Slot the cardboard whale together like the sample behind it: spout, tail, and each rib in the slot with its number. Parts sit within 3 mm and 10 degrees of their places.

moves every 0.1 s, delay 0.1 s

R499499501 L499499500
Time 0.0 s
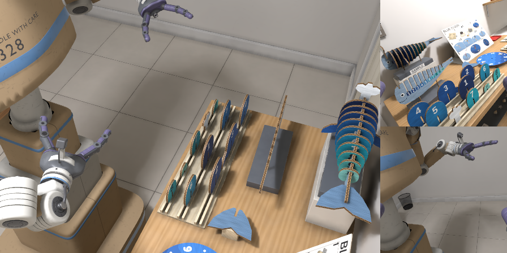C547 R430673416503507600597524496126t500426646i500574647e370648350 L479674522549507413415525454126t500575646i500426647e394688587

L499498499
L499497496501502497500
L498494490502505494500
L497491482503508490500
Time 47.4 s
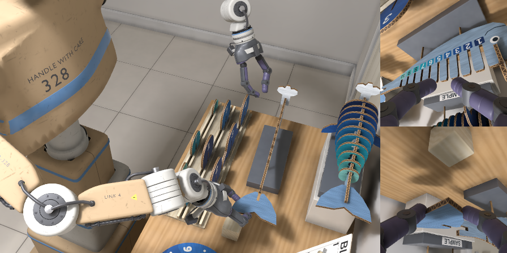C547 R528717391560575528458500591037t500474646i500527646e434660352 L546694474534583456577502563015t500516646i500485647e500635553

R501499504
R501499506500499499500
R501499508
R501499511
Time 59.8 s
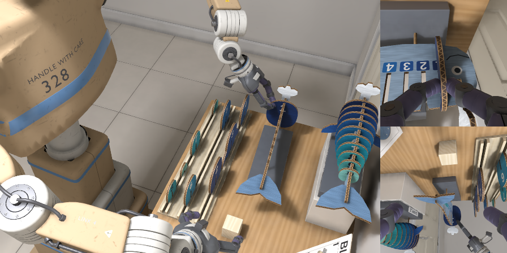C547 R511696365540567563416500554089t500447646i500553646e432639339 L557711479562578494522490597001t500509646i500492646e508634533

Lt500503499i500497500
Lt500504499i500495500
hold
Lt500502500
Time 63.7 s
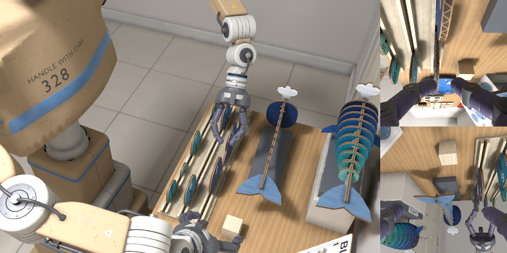C547 R511696364540567563416500554089t500447646i500553646e432639339 L520714441481575437596500471015t500516646i500485647e508637531

L495500495499508500500
L497499498
hold
hold
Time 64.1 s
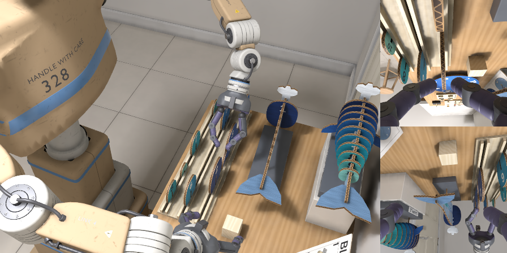C547 R511696364540567563416500554089t500447646i500553646e431639339 L519714440476575438593500464015t500516646i500485647e508637528

hold
L497505496
L495512490
L494514488
L494513490t500495500i500505500
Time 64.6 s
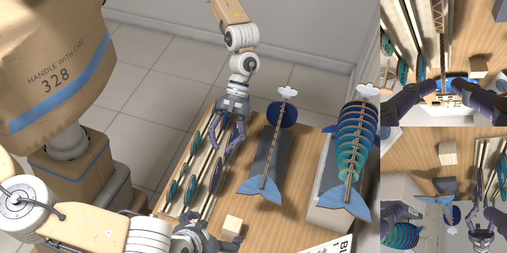C547 R511696364540567563416500554089t500447646i500553646e432639339 L518718437476575438593500464015t500516646i500485647e508640525

L495508493
L497503497500500500500i500505500
Lt500495500i500506500
Lt500495500i500505500
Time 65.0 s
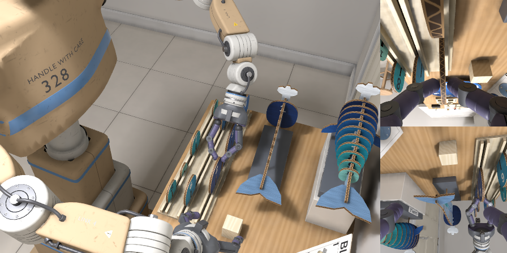C547 R511696364540567563416500554089t500447646i500553646e432639339 L517721434476575438593500464005t500511646i500489647e508642522

Lt500499500i500501499
Lt500496498i500508496
L499498500t500492495i500516492
L499491500t500488494i500520490
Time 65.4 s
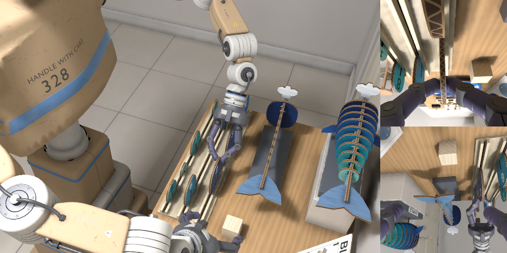C547 R511696364540567563416500554089t500447646i500553646e432639339 L517721434476575438593500464002t500510646i500491647e508642522

L499482501500499500500
L498474501500495500500t500488494e502485508
L498470502500489500500
L499468503500485500500i500518491
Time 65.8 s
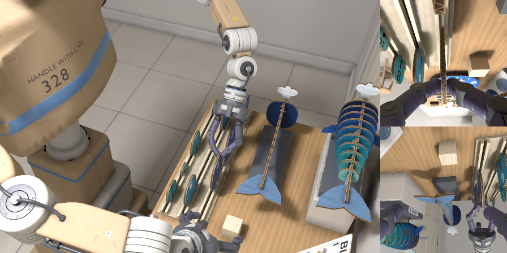C547 R511696364540567563416500554089t500447646i500553646e431639339 L517713434480575437595500469000t500509645i500492646e508637527

L500468505500483500500
L504472510500482500500
L508477515500482500500
L511482519500483500500
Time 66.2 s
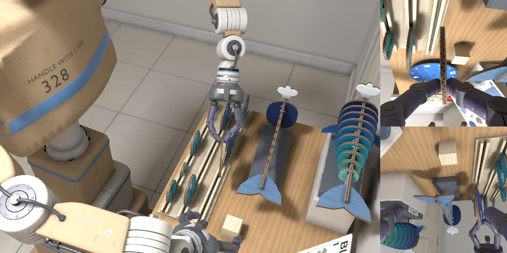C547 R511696364540567563416500554089t500447646i500553646e432639339 L519701437497575434600500495000t500509645i500492646e507633537

L513483521500483500500
L514485523500482500500
L513485523500482500500
L513484523500482500500
